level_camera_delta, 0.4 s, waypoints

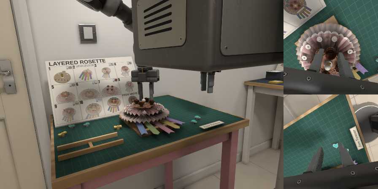R 263 156 727, 0 100 0, 21 0 -98, 38. L 11 188 747, 0 100 0, 94 0 -33, 35. Base. Camera 279, -1 22 97, 100 5 0

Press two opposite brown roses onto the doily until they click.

R500500500 L492477476500499500521 B500500500
